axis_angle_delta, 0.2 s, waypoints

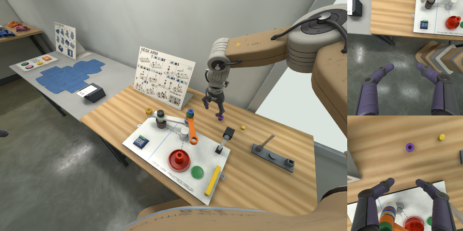R 485 -304 959, 8 -17 -98, -89 -45 0, 48, tips 0 -32 146, 0 32 147. L 357 358 1189, 23 -19 -95, -64 -77 0, 50, tips 0 34 146, 0 -33 147. Base. Head -13 49. Camera 95 -16 1429, 64 -15 -75, -22 -98 0

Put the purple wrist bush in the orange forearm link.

right position: 0.8 -2.7 -1.5; rotation: -0.09 -0.07 0.99 17.6; gripper: 4.7; thumb: 0.0 0.1 0.0; index: 0.0 -0.1 0.0
left position: 0.0 -0.1 0.0; rotation: -0.39 -0.63 0.67 0.2; gripper: 5.0; thumb: 0.0 0.1 0.0; index: 0.0 0.0 0.0
base: 0.1 0.0 0.0
head: 0.4 -0.1
